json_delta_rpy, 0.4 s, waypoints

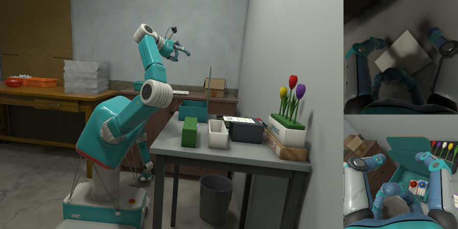R 415 -133 1092, 75 56 -34, -4 -47 -88, 10, tips 0 -40 123, 41 0 127, 0 -17 79, -40 0 124. L 143 637 14, -13 47 -87, 96 28 1, 112, tips 0 64 124, 40 0 123, 0 -62 123, 17 0 79. Base. Camera 444 -1220 1043, -5 98 -21, 100 7 6

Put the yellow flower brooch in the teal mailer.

{"right": {"position": {"x": 0.0, "y": 0.0, "z": -0.1}, "grip": 0.07, "thumb": {"thumb_x": 0.0, "thumb_y": 0.6, "thumb_z": 0.8}, "index": {"index_x": 0.2, "index_y": 0.0, "index_z": 0.4}, "middle": {"middle_x": 0.0, "middle_y": 0.0, "middle_z": -0.2}, "ring": {"ring_x": -0.1, "ring_y": 0.0, "ring_z": -0.1}}, "left": {"position": {"x": -0.2, "y": 0.2, "z": 0.1}, "grip": 0.51, "thumb": {"thumb_x": 0.0, "thumb_y": -27.6, "thumb_z": -0.6}, "index": {"index_x": -0.3, "index_y": 0.0, "index_z": 0.0}, "middle": {"middle_x": 0.0, "middle_y": 23.6, "middle_z": 1.4}, "ring": {"ring_x": 0.2, "ring_y": 0.0, "ring_z": 0.3}}, "base": {"forward": 0.1, "left": 0.0, "turn_left": 0.0}}
